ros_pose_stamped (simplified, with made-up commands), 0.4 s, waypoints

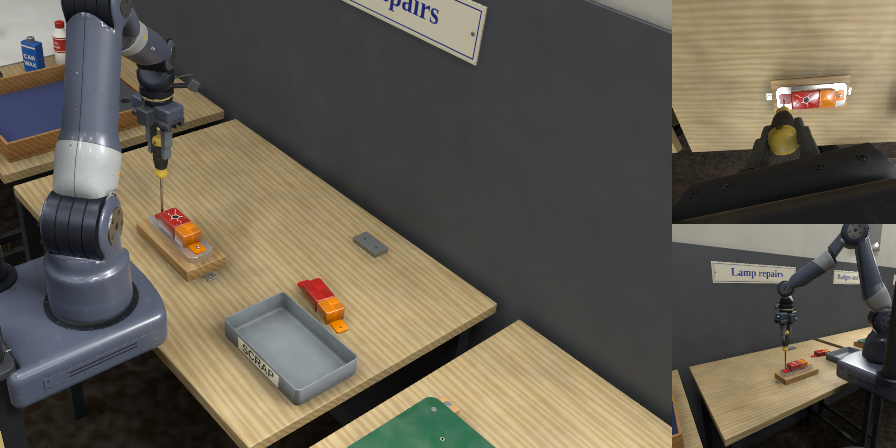R 368 288 224, 0 1 -100, 22 -97 -1, 31. Base. Camera -383 -1091 1136, 56 60 -57, 76 -64 8
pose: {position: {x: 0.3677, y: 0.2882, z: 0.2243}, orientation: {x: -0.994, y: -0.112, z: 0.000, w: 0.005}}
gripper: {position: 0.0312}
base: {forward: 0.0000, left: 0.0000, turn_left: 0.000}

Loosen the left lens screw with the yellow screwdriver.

pose: {position: {x: 0.3683, y: 0.2877, z: 0.2324}, orientation: {x: -0.987, y: -0.162, z: 0.000, w: 0.004}}
gripper: {position: 0.0216}
base: {forward: -0.0002, left: -0.0002, turn_left: 0.000}
